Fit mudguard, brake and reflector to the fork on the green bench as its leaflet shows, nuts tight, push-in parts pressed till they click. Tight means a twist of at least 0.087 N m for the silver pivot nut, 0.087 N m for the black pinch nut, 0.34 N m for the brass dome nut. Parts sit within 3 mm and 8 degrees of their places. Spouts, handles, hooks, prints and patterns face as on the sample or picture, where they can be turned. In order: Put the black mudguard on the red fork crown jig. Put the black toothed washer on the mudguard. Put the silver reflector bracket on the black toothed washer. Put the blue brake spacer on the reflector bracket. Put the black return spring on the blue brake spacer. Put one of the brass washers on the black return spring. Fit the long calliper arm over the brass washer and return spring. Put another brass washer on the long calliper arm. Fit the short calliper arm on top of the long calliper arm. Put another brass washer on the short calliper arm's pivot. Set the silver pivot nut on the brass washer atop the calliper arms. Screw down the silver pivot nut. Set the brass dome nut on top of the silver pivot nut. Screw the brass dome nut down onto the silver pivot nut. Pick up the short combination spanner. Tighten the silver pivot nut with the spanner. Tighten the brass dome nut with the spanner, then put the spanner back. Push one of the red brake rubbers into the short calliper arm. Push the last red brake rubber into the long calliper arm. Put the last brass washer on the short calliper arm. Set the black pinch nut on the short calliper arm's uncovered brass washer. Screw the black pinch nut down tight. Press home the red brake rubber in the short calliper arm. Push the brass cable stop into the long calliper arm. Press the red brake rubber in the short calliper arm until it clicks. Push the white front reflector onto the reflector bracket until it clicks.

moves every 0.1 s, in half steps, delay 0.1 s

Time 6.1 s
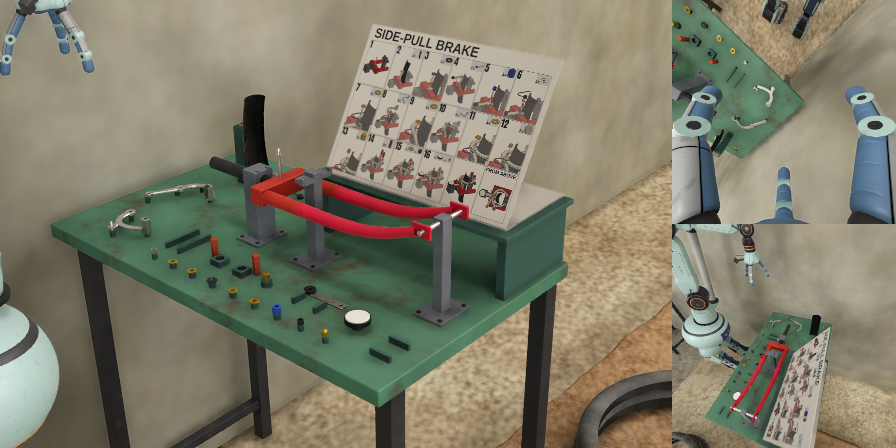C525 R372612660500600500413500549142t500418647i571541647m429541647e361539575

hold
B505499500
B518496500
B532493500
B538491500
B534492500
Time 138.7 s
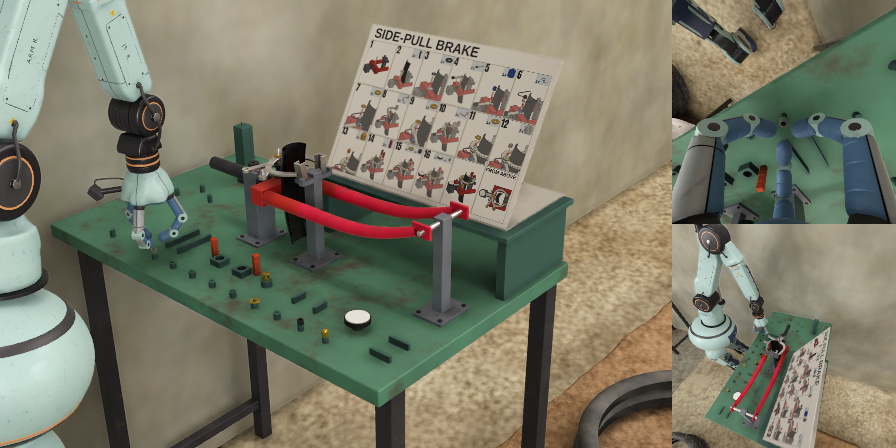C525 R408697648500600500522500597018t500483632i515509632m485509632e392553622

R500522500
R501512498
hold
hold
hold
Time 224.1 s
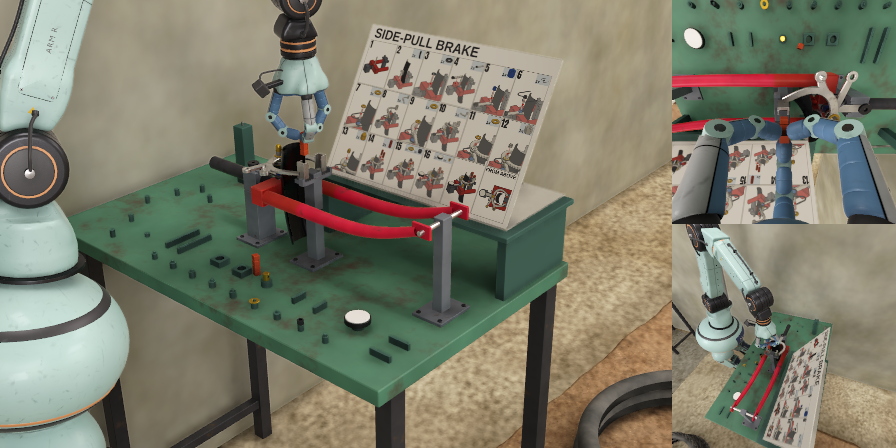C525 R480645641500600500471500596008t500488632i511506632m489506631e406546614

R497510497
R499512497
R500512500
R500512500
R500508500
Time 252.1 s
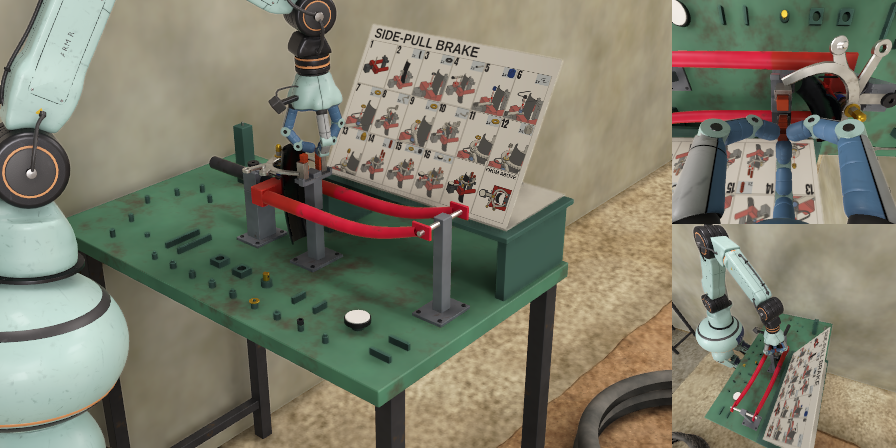C525 R486654647502600500469501595009t500486631i510506630m490506629e415551618

R500498500
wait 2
Rt500506496i491495493m508495494
Rt500500499i499500500m501500500
R500500500t500498500i502501500m498501500
Rt500497500i503501500
Ri502501500m498501500
hold
R500492500t500499501i502501501m498501501
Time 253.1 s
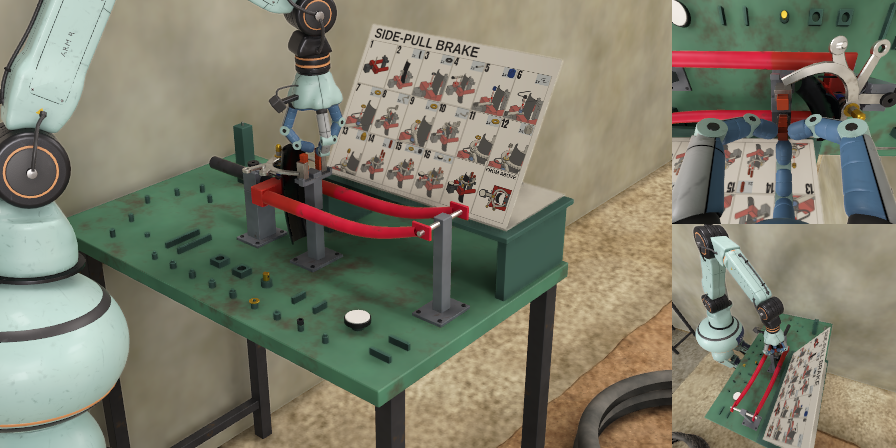C525 R486654647502600500470501595013t500483631i512507630m488507630e414551618

R501478498i503502501m497502502
R494470487500498500500t500499501
R484470469500494500500t500499501i502501501
R471478445500492500500m499501501
R460494422500492500500
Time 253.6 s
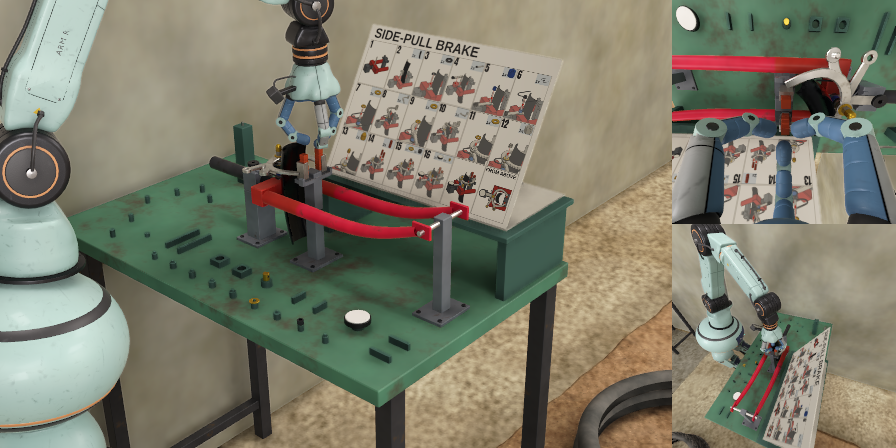C525 R485648644502600500468501595019t500482632i515509632m485508632e411548616

R453514413499494502500
R452534416499494502500
R454552422499494502500
R456566427499494502500
R459574436
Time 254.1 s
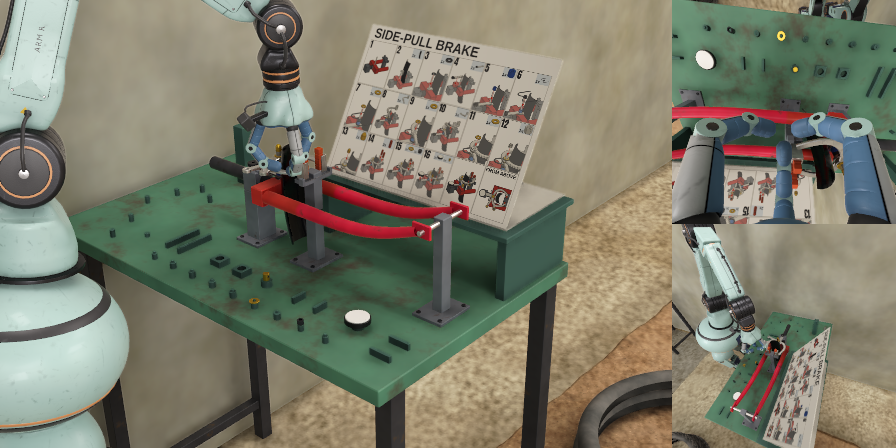C525 R473654622501600500462500592020t500482632i516509632m485509632e401544609

R462582441498496499500
R465584449498496499500
R466590452498496499500
R470592459500496500500
R476594468500494500500
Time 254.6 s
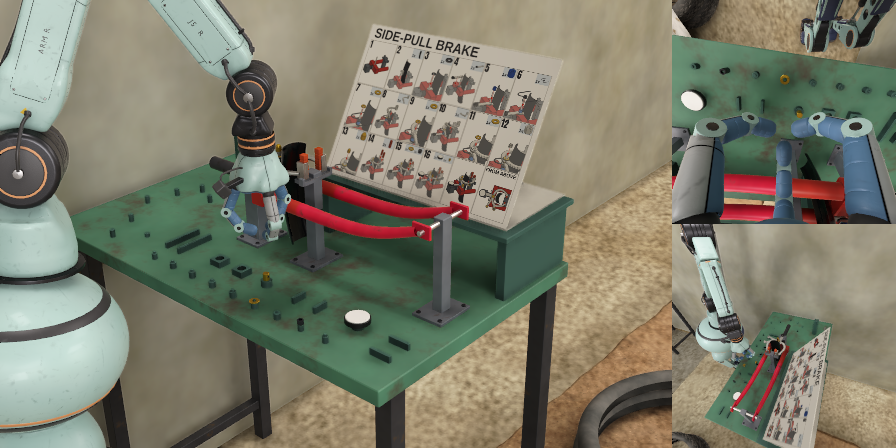C525 R463677607501600500458500591020t500482632i516509632m485509632e409546608

R483586477
R492564487498498499500
R496540494498498499500
R498516499
hold
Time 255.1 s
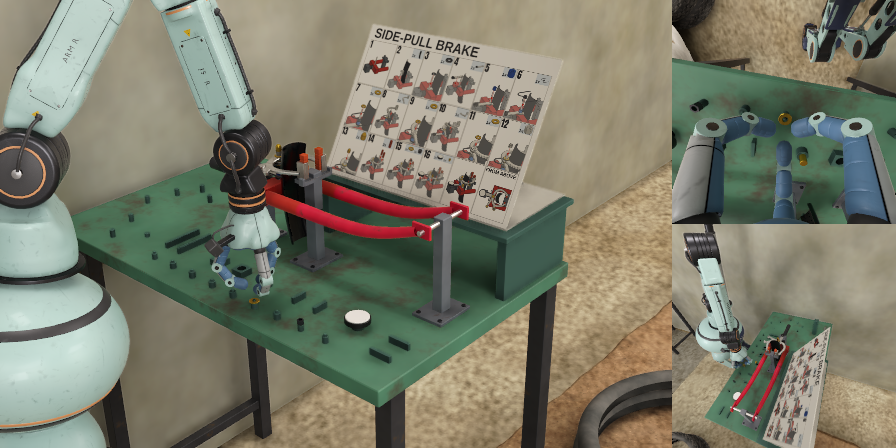C525 R459696601501600500455500589020t500482632i516509632m485509632e425554608

R500500500
hold
R500506500
R498518499501500503500
R498524499
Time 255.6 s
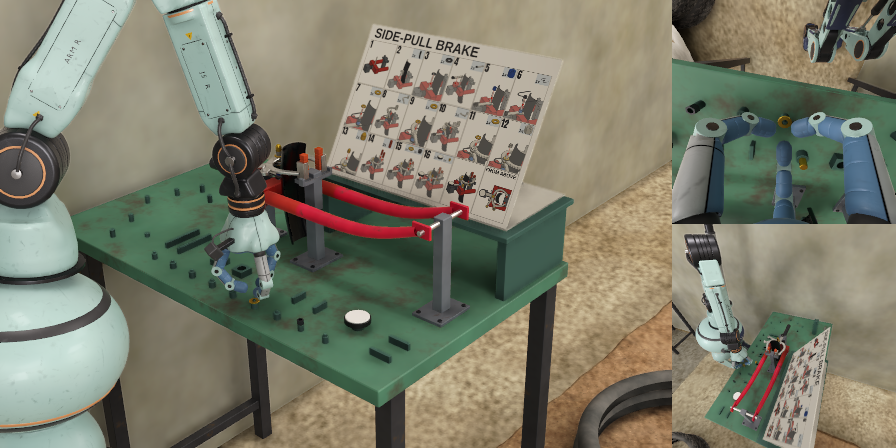C525 R459697601501600500455501589020t500482632i516509632m485509632e426554608

R500524500
R498518499
hold
hold
hold
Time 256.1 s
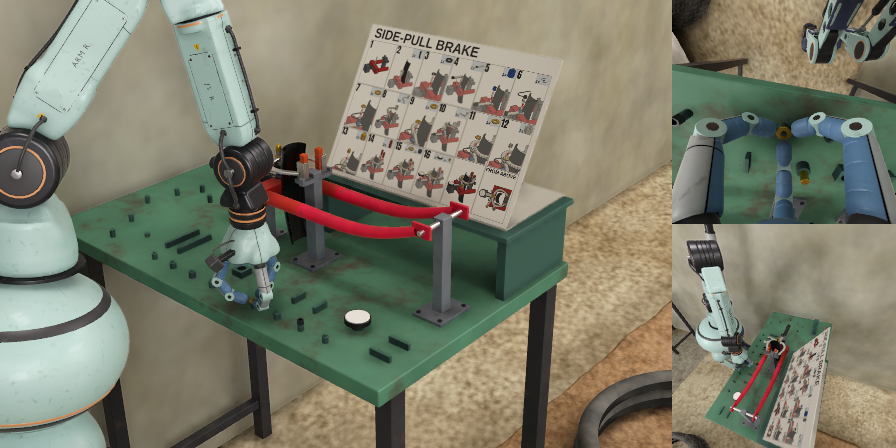C525 R458702601500600500455500589020t500482632i516509632m485509632e431557608

Rt500505500i496498500m504498500
hold
Rt500505500m504498500
Rt500504500i496498500m504497500
Rt500499500i499500500m500499500
Rt500502498i496498497m504497497
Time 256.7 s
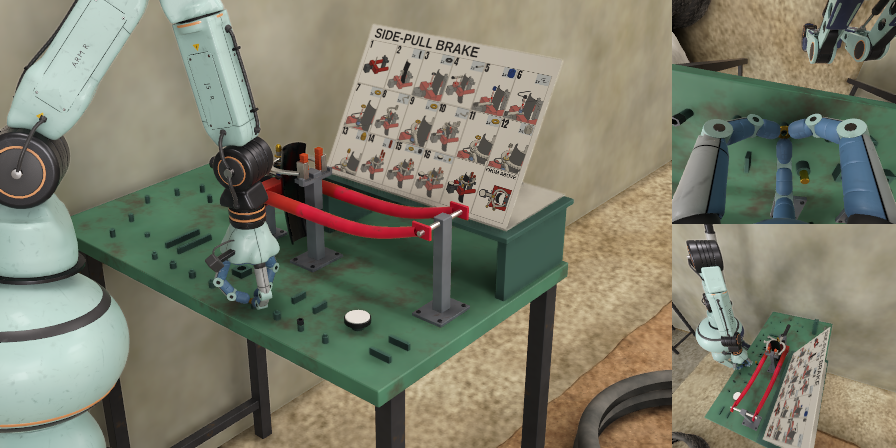C525 R458702601500600500455500589012t500487633i513507632m488507633e430557608

Rt500505496i493496494m507496494
Rt500504497i494496496m506497496
hold
Rm506497496
hold
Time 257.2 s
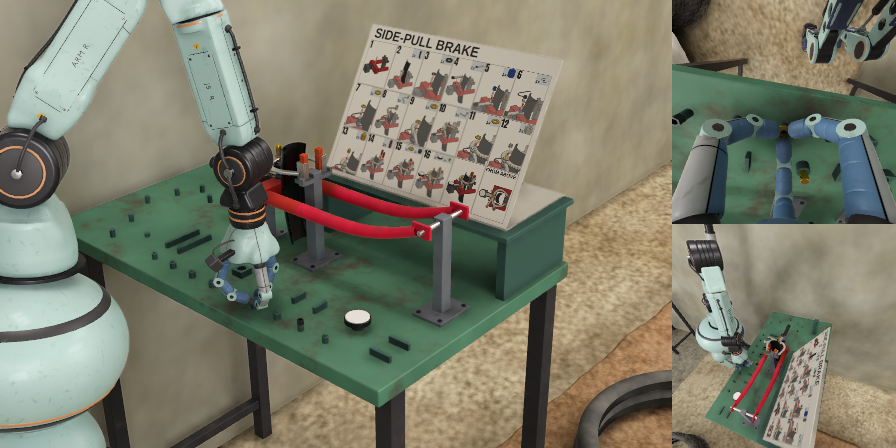C525 R458702601500600500455500589012t500486632i512507632m488507633e430557608

hold
R501478504500494500500
R497454508500490500500
R491428518500484500500
R485410529500478500500
R483406541500474500500t500505497i493496495m507496495
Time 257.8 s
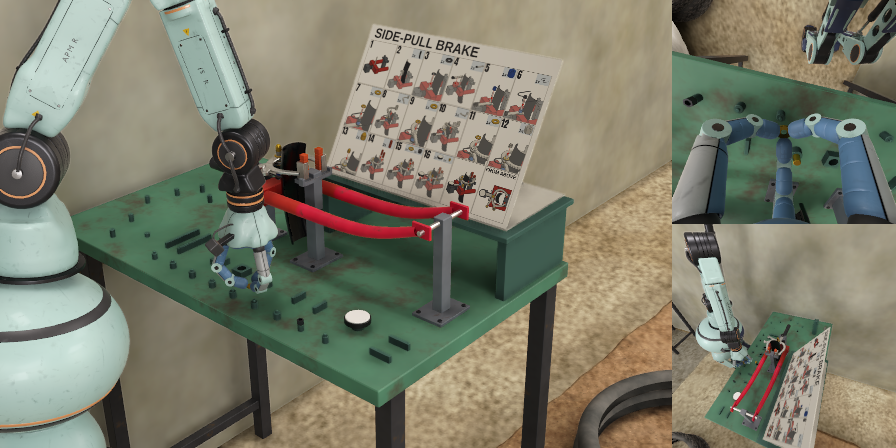C525 R457693603500600500449500586012t500486632i512507633m488507633e421552609

R483408551500474500500i492495494
R488410562499474502500t500506496i491495493m508495493
R495414566499476502500m508495494
R506422572501476503500
R514424579502474501500
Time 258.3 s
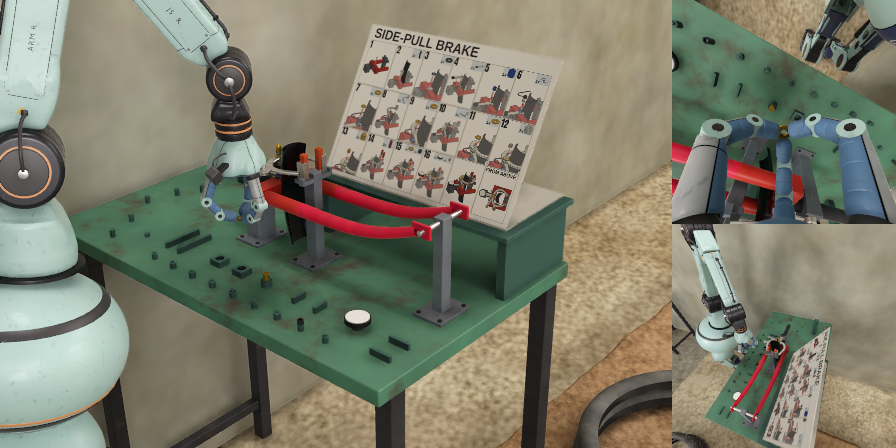C525 R454668617500600499430501571012t500486632i512507632m488507632e395542608

R526436580502472501500
R534450576501474503500
R535470562501478503500
R529488543502482501500
R518496521t500505497i492496494m507496495
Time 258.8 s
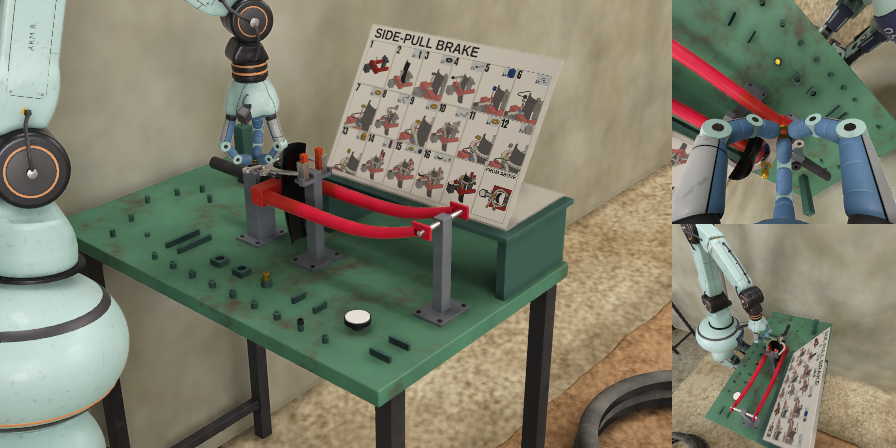C525 R460653637499600499415500553012t500486632i512507632m488507632e394542610

R506498506501496498500t500504497i494496495m506497496
hold
R498500499
hold
R500506500
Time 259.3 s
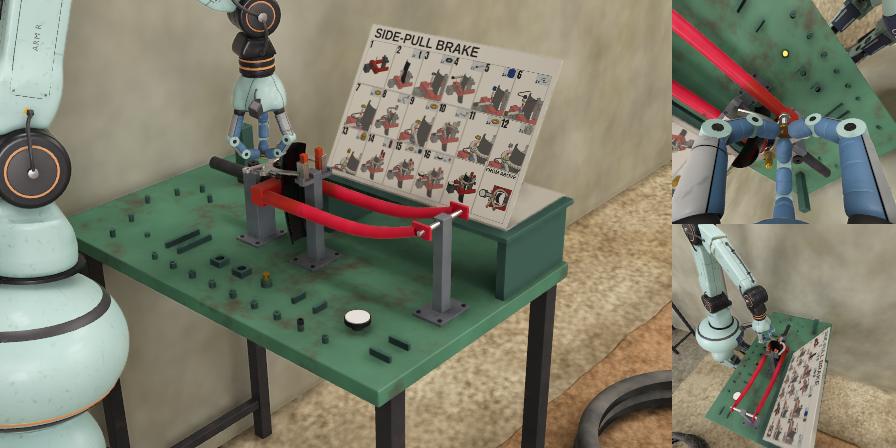C525 R462652640500600500413500549012t500486632i513506632m488507632e396543611

R499510502
R499512502
R498512499
R498512499
R500512500
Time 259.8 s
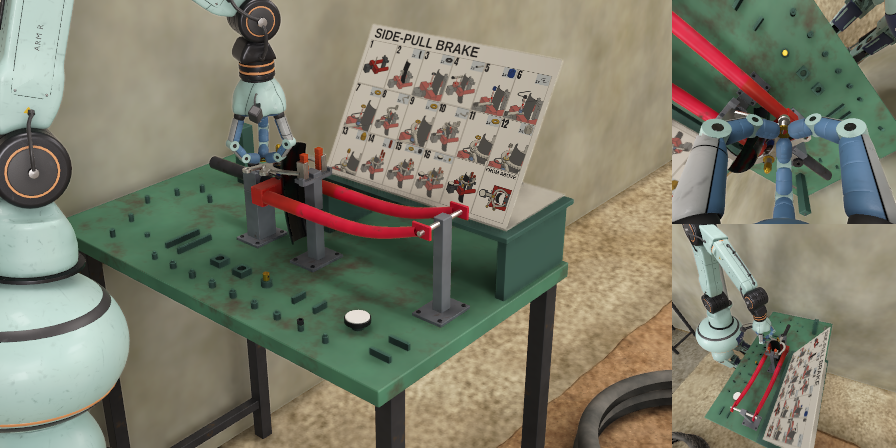C525 R462654640500600500413500549012t500486632i513506632m488507632e397543611

R500510500
R500510500
R500512500
R500512500
R500512500
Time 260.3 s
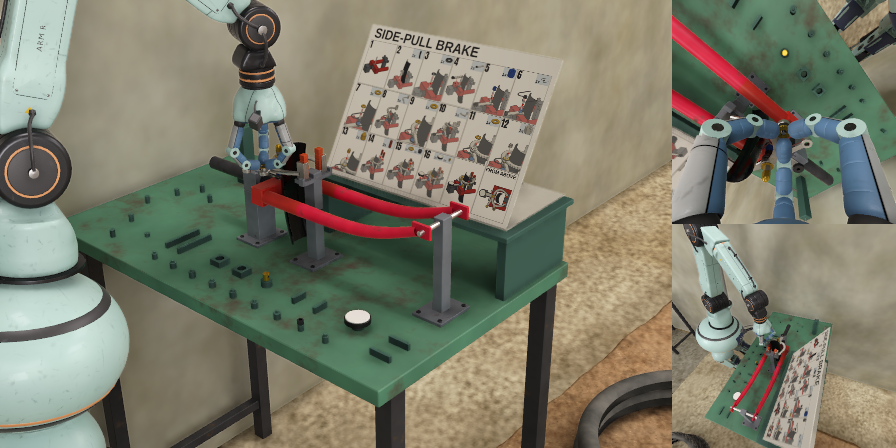C525 R462657640500600500413500549012t500486632i513507632m488507632e398543612

hold
hold
hold
R500502500t500502499i496498498m503498498
Rt500501500i499500500m501500500
Rt500498500i502501500m498501500
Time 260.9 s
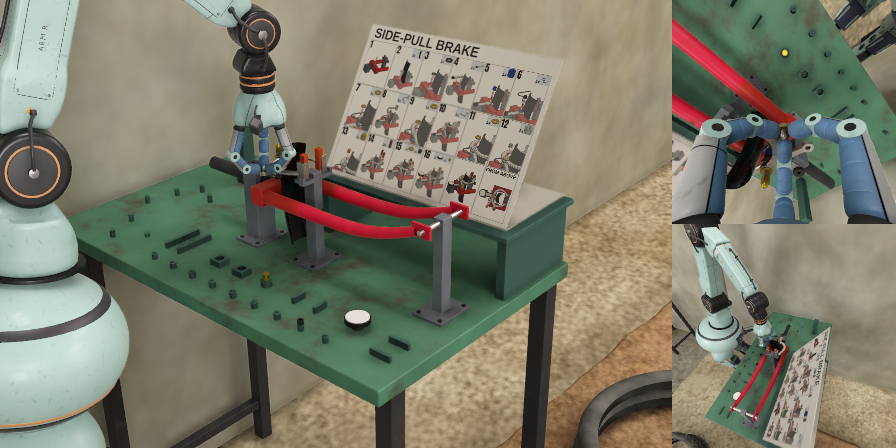C525 R462659640500600500413500549012t500486632i513507632m488507632e399544613

R500498500t500497500i503502500m497502500
Rt500497500
R500496500502502501500i501501500
R500482494501510503500
R502472484500524500500m499500500
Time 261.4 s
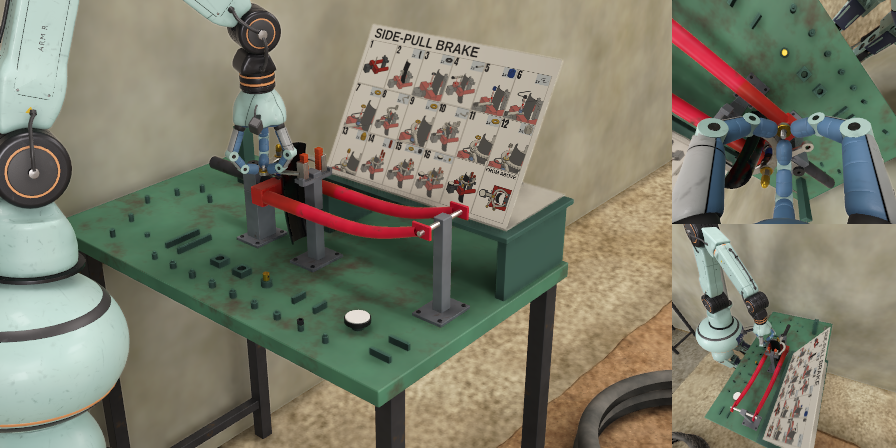C525 R462659640500600500413500549018t500483633i515508632m486509633e399544612

R506480455500540500500
R511500428500550500500
R518522409500552500500
R525538403498550499500
R527548401498548499500
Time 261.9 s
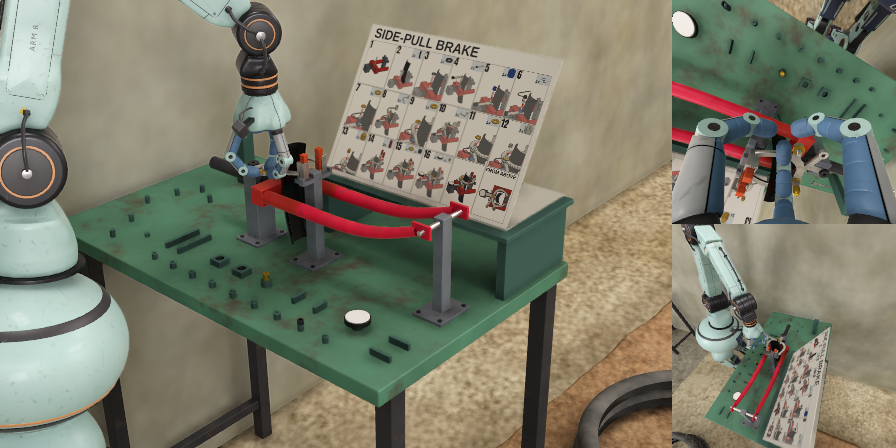C525 R465657626499600501436499577018t500483632i515508632m485509633e397543609

R528554404498546499500
R528560406498544499500
R529566408498544499500
R528570417498544499500
R529574421498544499500
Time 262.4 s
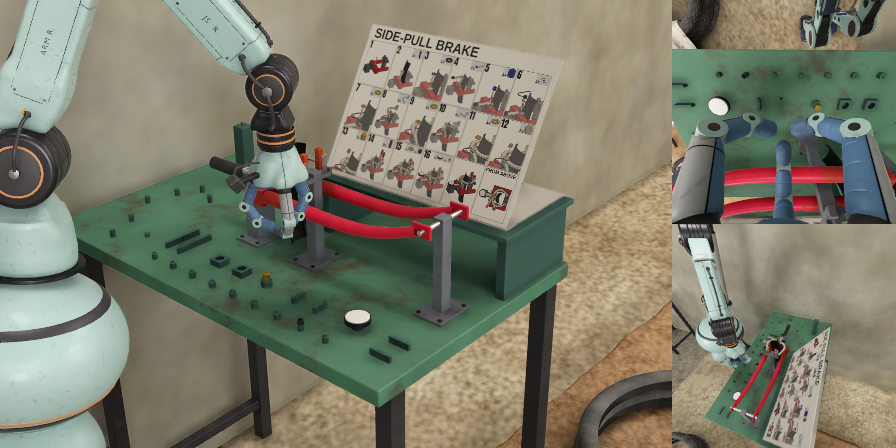C525 R472672600500600501475499597018t500483632i515508632m485509633e412547606

R527580431498546499500
R521584442498546499500
R514574462498540499500
R507556481498530499500
R500528494498516499500
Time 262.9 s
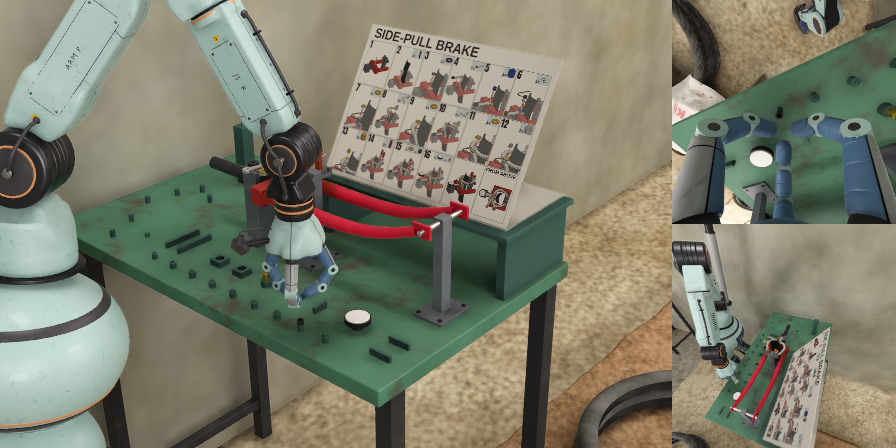C525 R478692584499600501516499599018t500483632i515508632m485509633e433558598

R498510499
hold
hold
R500512500501500498500
R500524500
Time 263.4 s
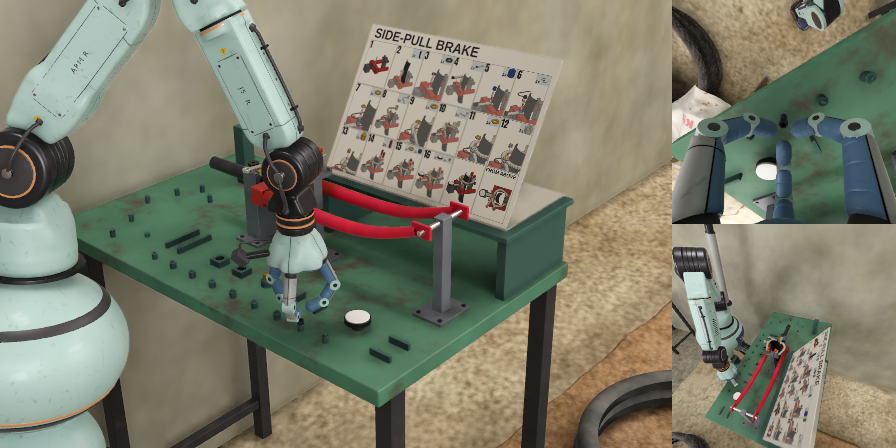C525 R478696583499600500523500597018t500483632i515508632m485509633e436560598

R500528500
R500524500
hold
R498504499
hold
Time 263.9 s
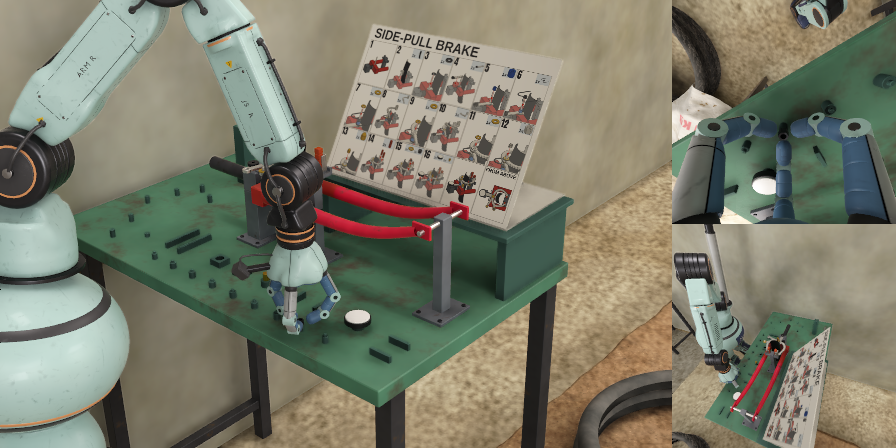C525 R478702583500600500523500597018t500483632i515508632m485509633e440563597

R500500500
Rt500505500i496498500m504498500
hold
Rt500505500i496498500m504498500
Rt500504500i496498500m504497500
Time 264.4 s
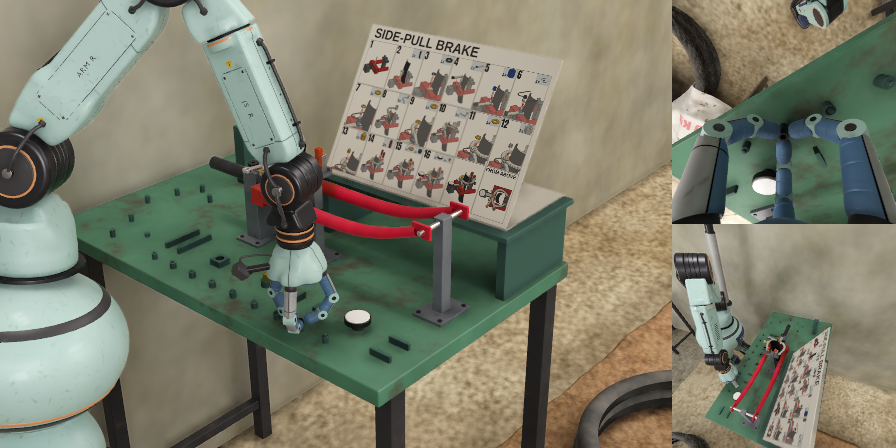C525 R478702583500600500523500597011t500487632i512507632m488507633e440563597

Rt500504500i496498500m504497500
Rt500500499i499500500m501500500
Rt500502498i497498497m504498497
Rt500505496i493496494m507496494
Rt500506496i491495493m509495493
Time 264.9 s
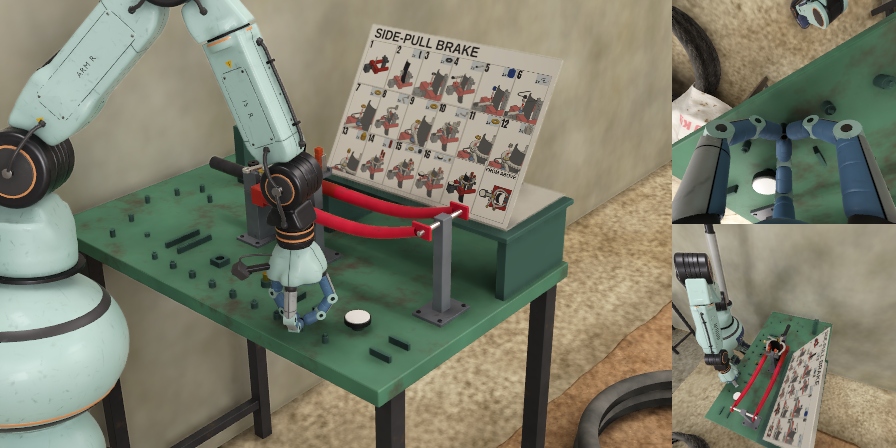C525 R478702583500600500523500597006t500489632i510506632m490506633e440563597

Ri492495494
hold
Ri493496495
hold
R499496502500498500500
R498480506500486500500
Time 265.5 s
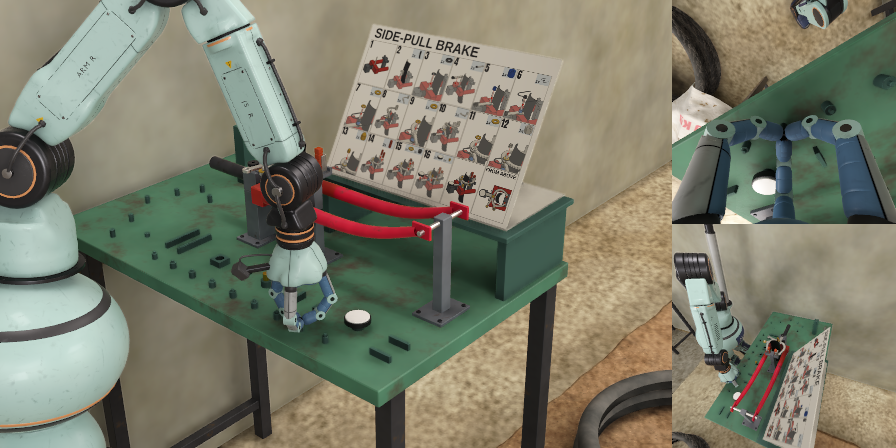C525 R478702583500600500523500597005t500490632i509505632m491505632e440563597

R495458513500472500500
R490438533500460500500
R483424551500452500500
R479418565500450500500
R479422571500454500500
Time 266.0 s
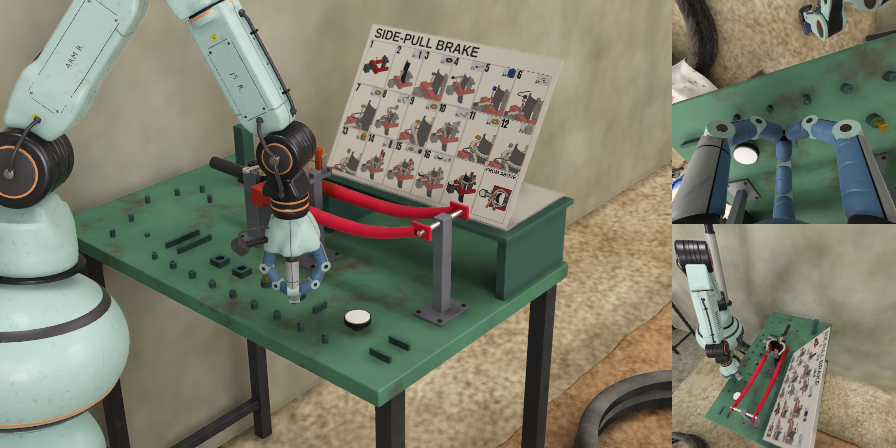C525 R476689590501600500495500600005t500490632i509505632m491505632e429555601

R479426575499456502500
R478430579501458503500
R477432581502458501500
R478434584502458501500
R477438587502458501500
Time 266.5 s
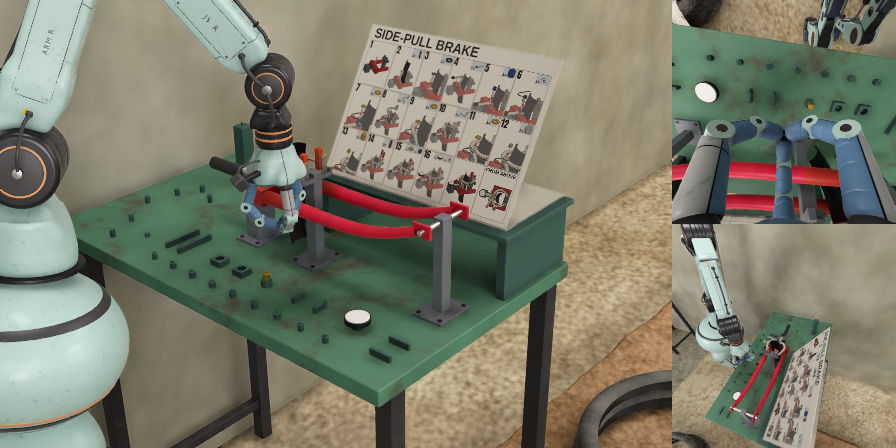C525 R470669610501600500455500589005t500490632i509505632m491505632e408546608

R477442587502458501500
R478446590499454502500
R479454588499454502500
R484472569502458501500
R489484549502462501500
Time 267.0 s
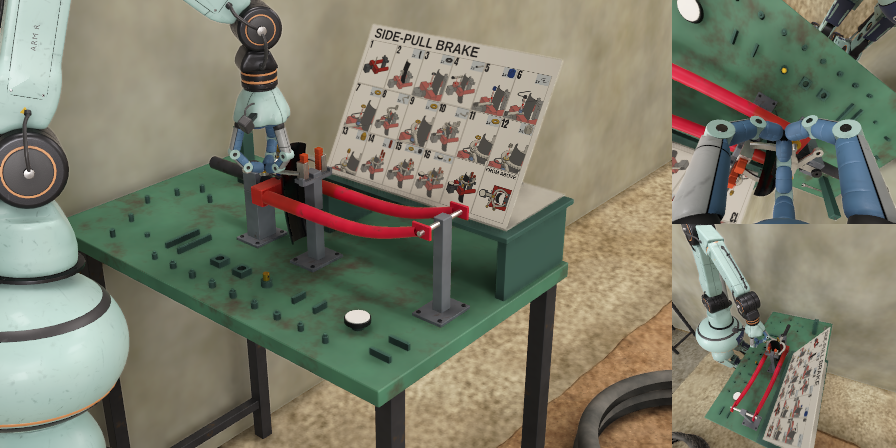C525 R464654633500600499423501564005t500490632i509505632m491505632e396542610

R495494526502478501500
R499498508502492501500
R500500500
hold
R500502500
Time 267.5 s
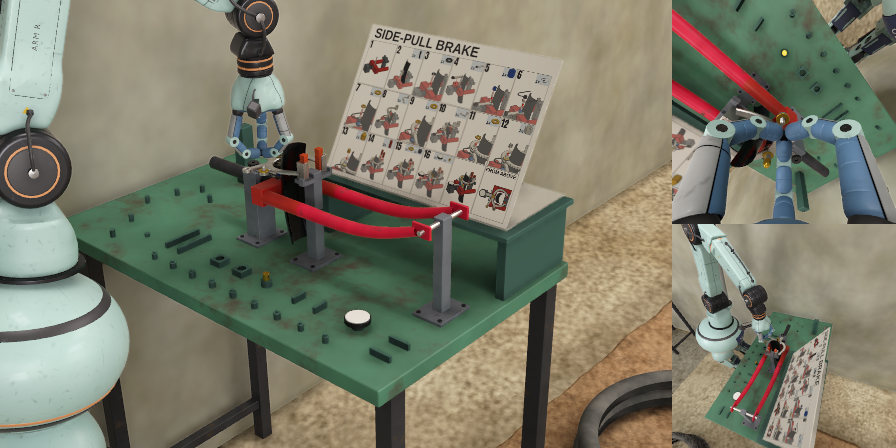C525 R462652640500600500412500548005t500490632i509505632m491505632e395542611

R502506501m507495494
R502510501
R502512501
R501512498
R501512498
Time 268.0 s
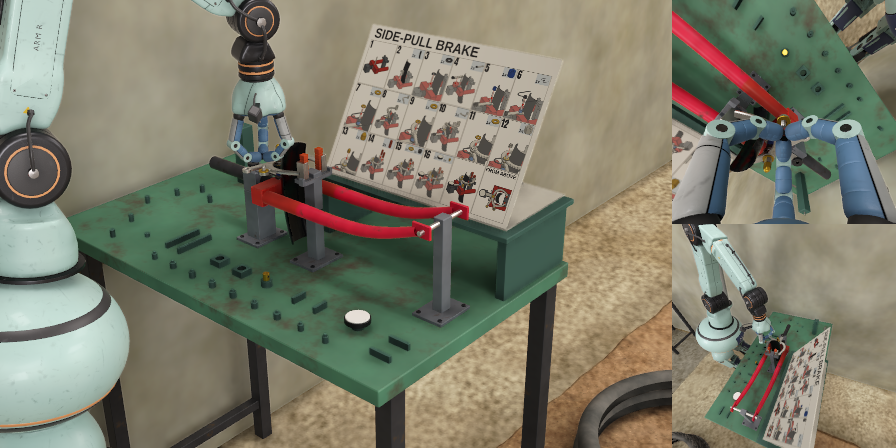C525 R462654640500600500413500548005t500490632i509505632m491505632e396543611

R502510501
R502510501
R500512500
R498512499
R498510499
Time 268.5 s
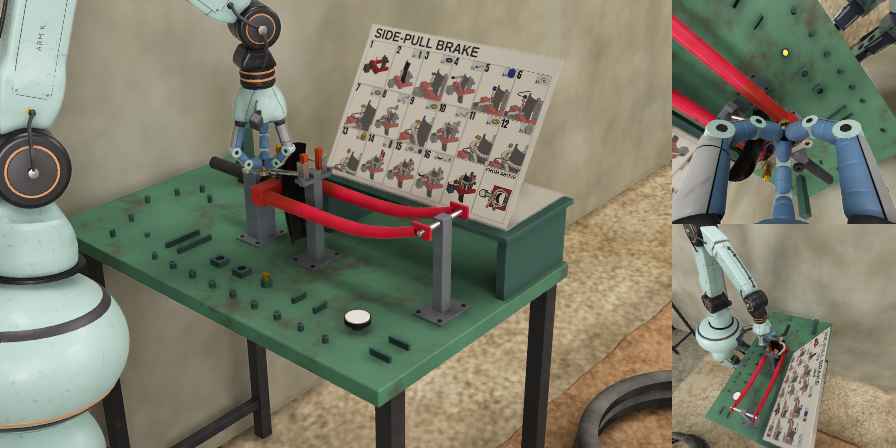C525 R462657640500600500413500549005t500490632i509505632m491505632e398543612

R500506500
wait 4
Rt500503498i497498498m504498498
Rt500499500i499500500m501500500
R503500499t500498500i502501500m498501500
Rt500496500i504502500m497502500
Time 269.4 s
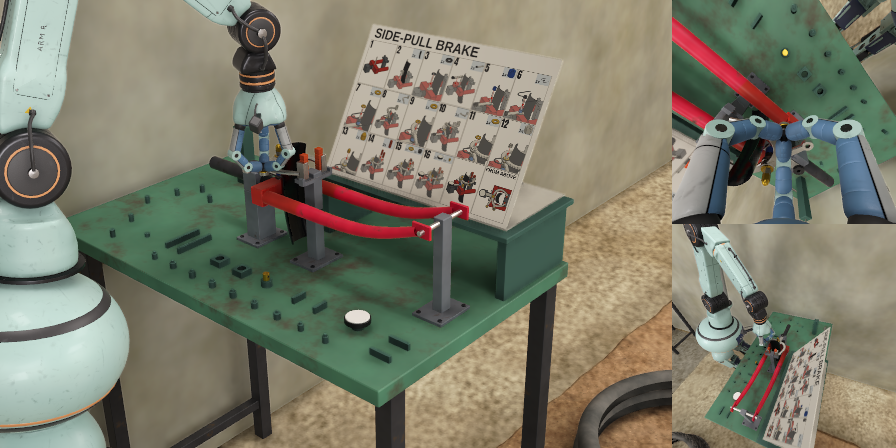C525 R462658640500600500413500549006t500489632i509505632m490505632e399544612

R505500498500498500500t500489502i509505500m491505500
R505500498500496500500t500485502i514508501m485508500
R508500496500494500500t500488501i511506501m489506500
R508502495500494500500m495504500
R510502495500494500500t500498499i502501500
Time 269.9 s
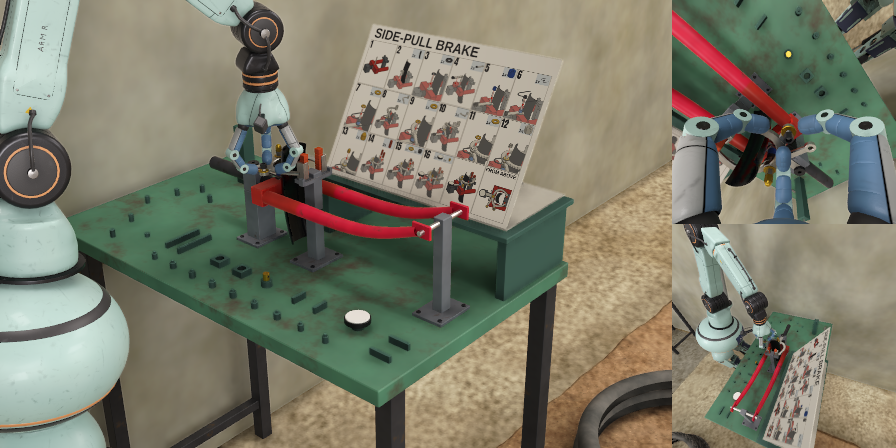C525 R464658639500600500411500546038t500473634i523513633m476513632e399544612

R506500494500494500500
R483500483
R463500474
R485500482
R522500493
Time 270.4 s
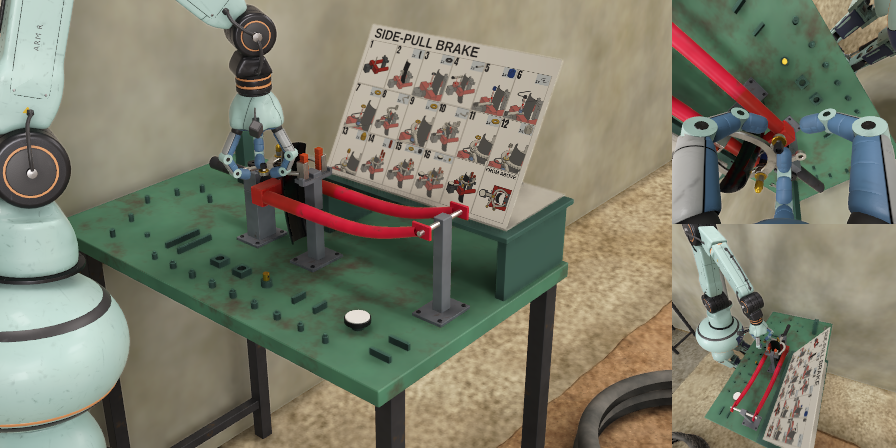C525 R460658635500600501410500543040t500472633i524514633m476514632e397543611

R532502493m500499500
R526500486m500496500
R514500479m503494499
R506502483m504492499
R502502518m506494498
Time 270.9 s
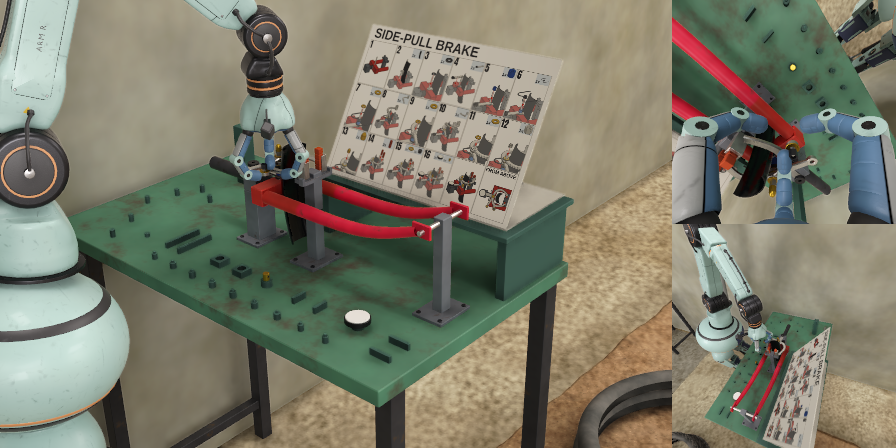C525 R466658632500600501410500543042t500472633i524514633m472516634e400544611

R497500548m505496498
R473500527m501500499
R456500486m499502500
R483498477
R519498488m499502501
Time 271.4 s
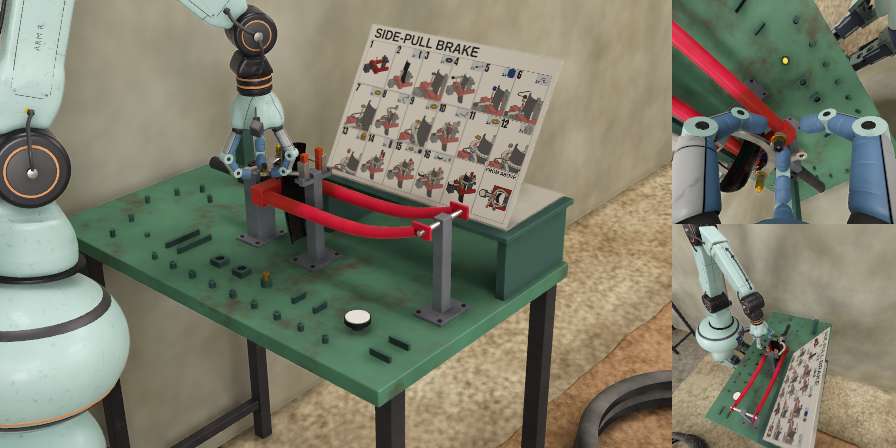C525 R460658635500600500410500543039t500472633i524514633m476513632e397543611

R534502493
R526502486m500496500
R514500479m502494499
R506502483m504493498
R502502518m506494498
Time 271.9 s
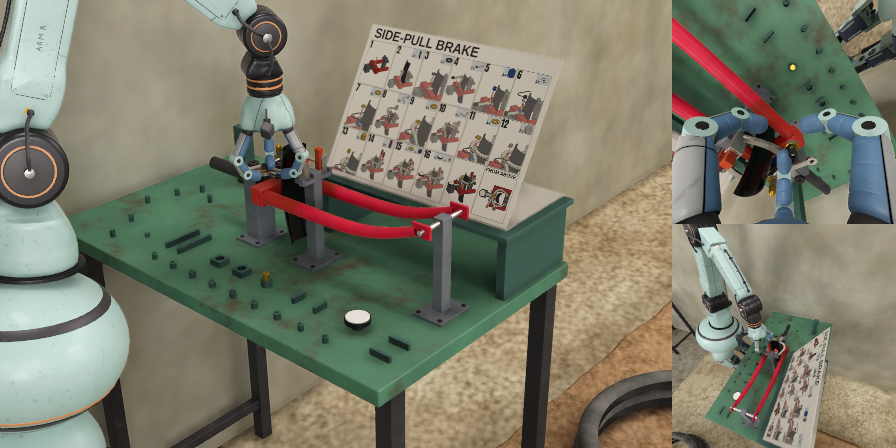C525 R466658632500600501410500543042t500472633i524514633m472516634e400544611

R497500548m505496498
R473500527m502500500
R456500486m500502500
R483500477
R520500490
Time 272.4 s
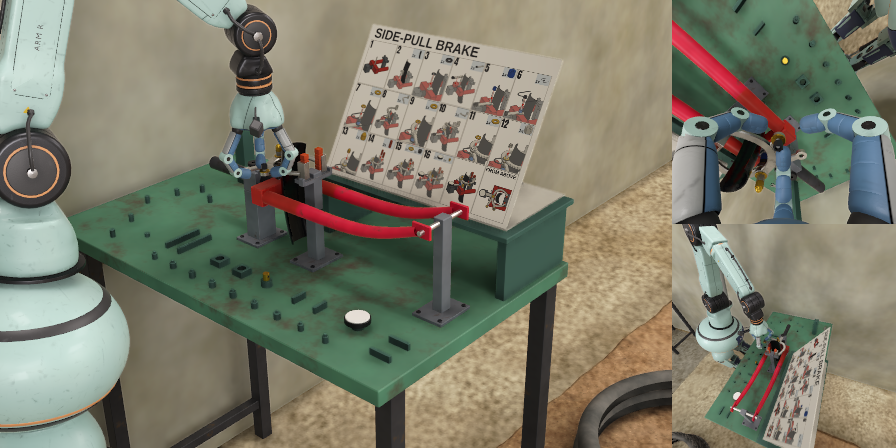C525 R460658635500600500410500543038t500472633i524514633m477513632e397543611

R532502495m499500500
R526500486m499497500
R515500478
R507502481m504493499
R502502518m506493498
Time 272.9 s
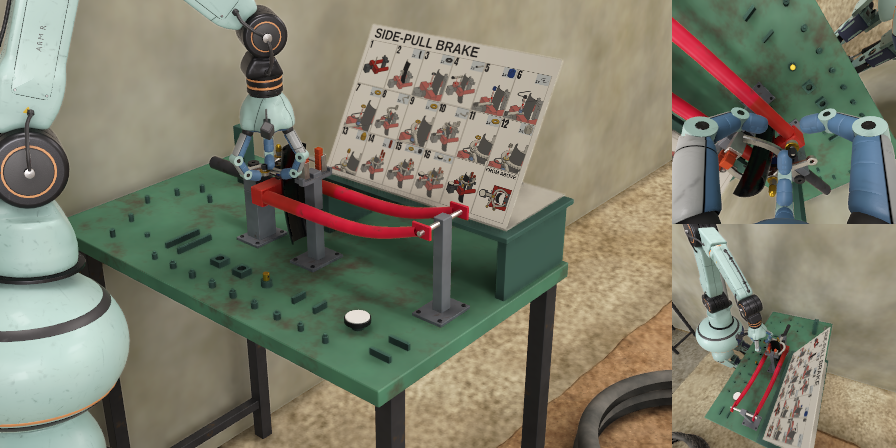C525 R466658633500600501410500543043t500472633i524514633m471517634e400544611

R497502548m506495498
R475500527m503499499
R456498486m500502500
R481498476
R519500490
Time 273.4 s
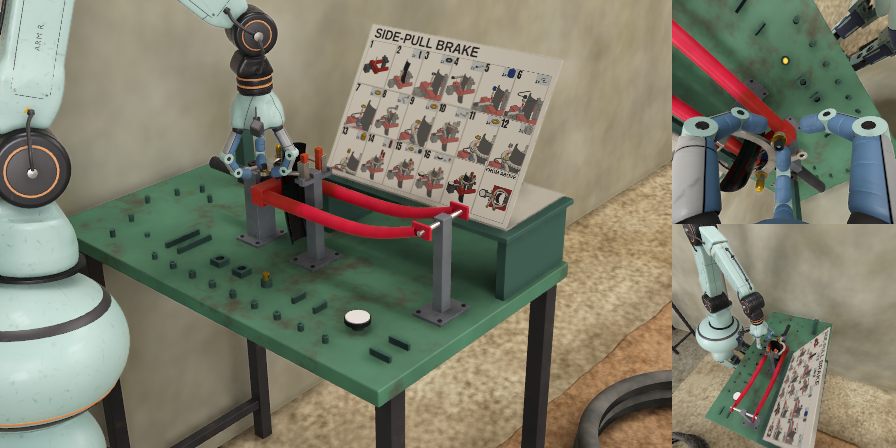C525 R461658635500600500410500543039t500472633i524514633m477513632e397543611

R534502495
R526500486m499497500
R515500478m501495499
R506502483m503493499
R502502518m506494498
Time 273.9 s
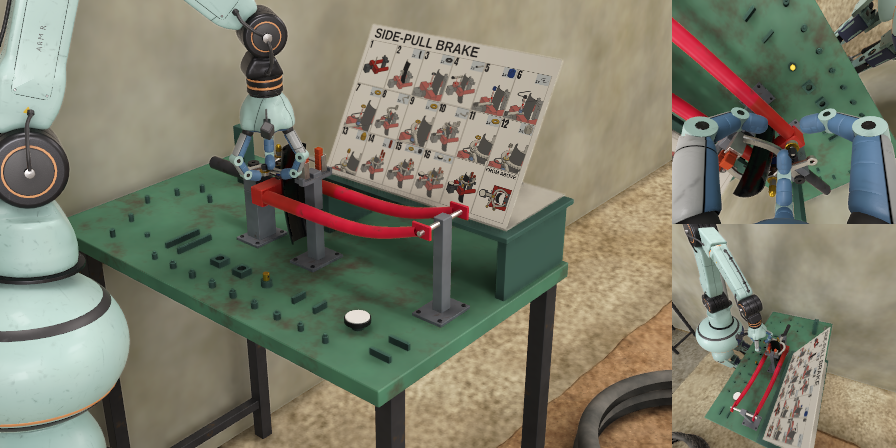C525 R466658632500600501410500543042t500472633i524514633m472516634e400544611

R497500548
R475500527m502500499
R456500486m500502500
R481498476
R520500490
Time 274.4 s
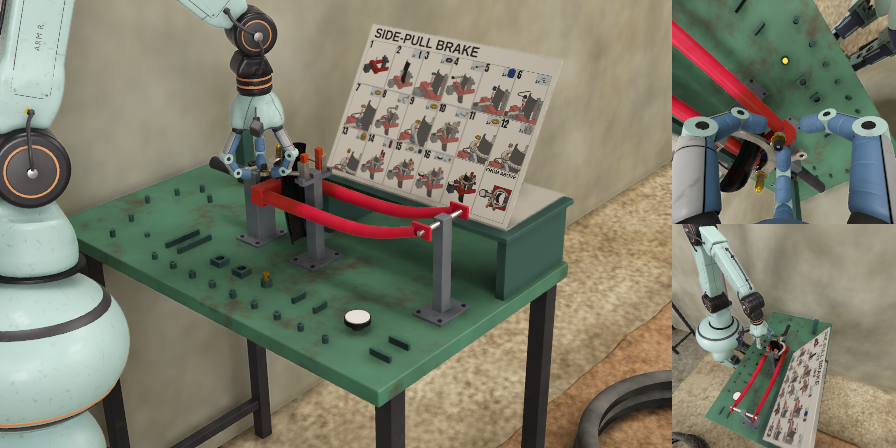C525 R460658635500600500410500543039t500472633i524514633m477513632e397543611

R534502493
R526500486m499497500
R515500478m502495499
Rm504493498
R501502515
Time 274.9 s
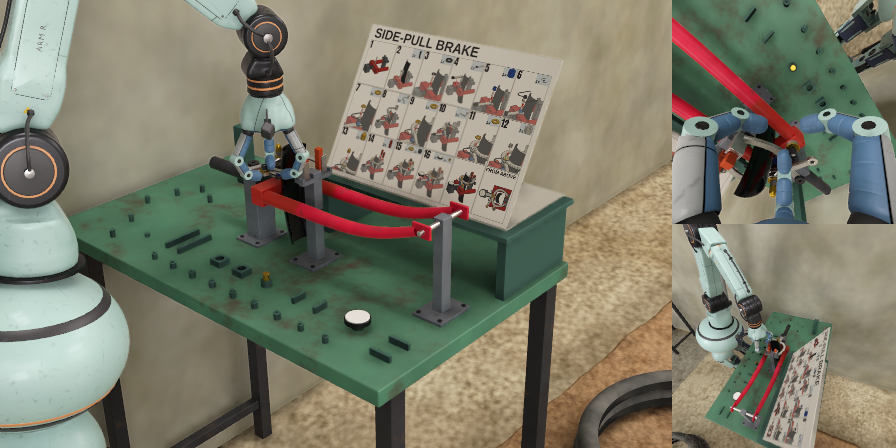C525 R466658633500600501410500543043t500472633i524514633m472517634e400544611

R501500545m504496499
R501500539m501500500
Rm500502500
hold
hold
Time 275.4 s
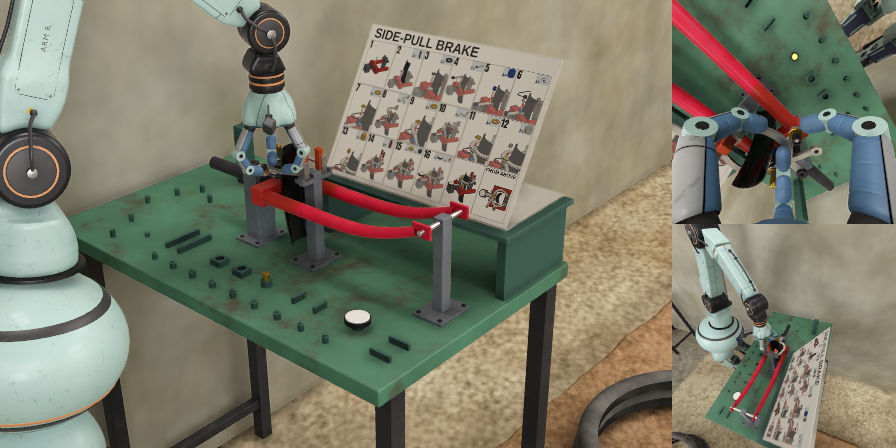C525 R466658638500600500410500543039t500472633i524514633m477513632e401544613

R473500486
R455500473
R482498479
R520500492
R534502493m500499500
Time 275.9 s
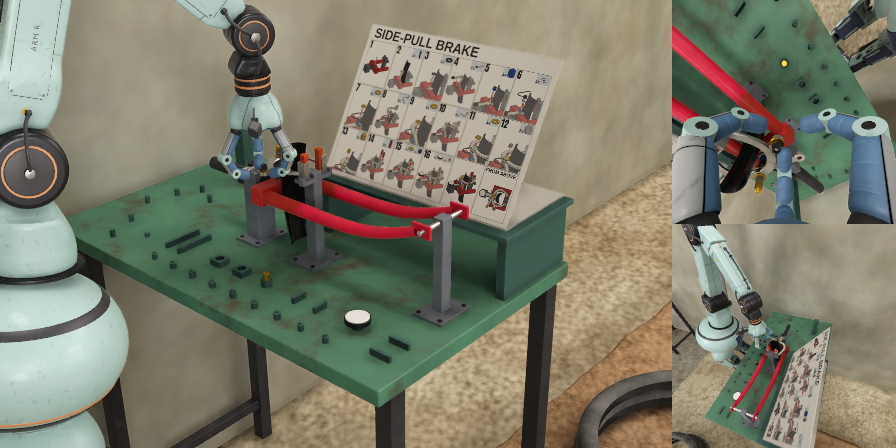C525 R462658635500600501410500543040t500472633i524514633m476516633e397543611

R526500486m500496500
R515500478
R506502483m505493498
R504502518m506494498
R499500551
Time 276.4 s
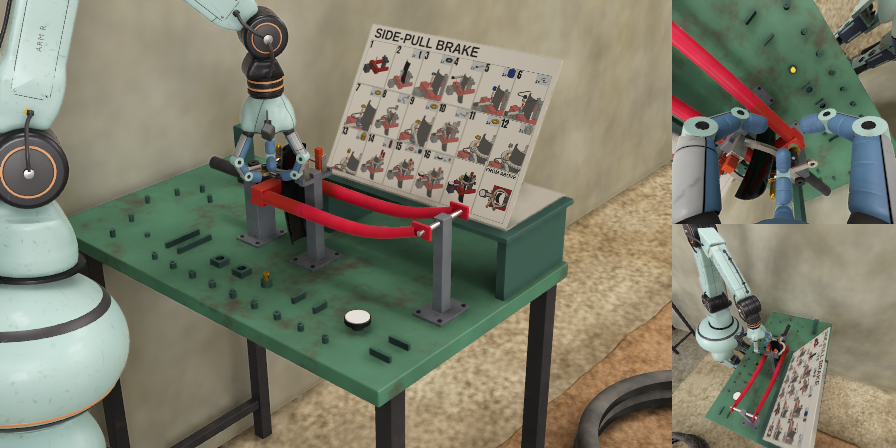C525 R466658632500600501410500543040t500472633i524514633m475513633e400544611

R473500527m501500500
R456500486m499502500
R480498478
R519500490m500502500
R532502493
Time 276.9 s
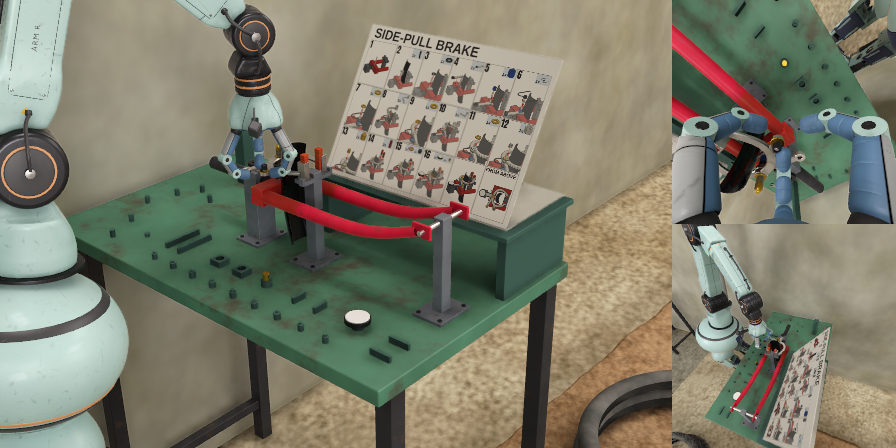C525 R462658635500600501410500543040t500472633i524514633m475515633e397543611

R526500486
R515500478m503495499
R507502481m505493498
R502502518m506494498
R497500550m505496498
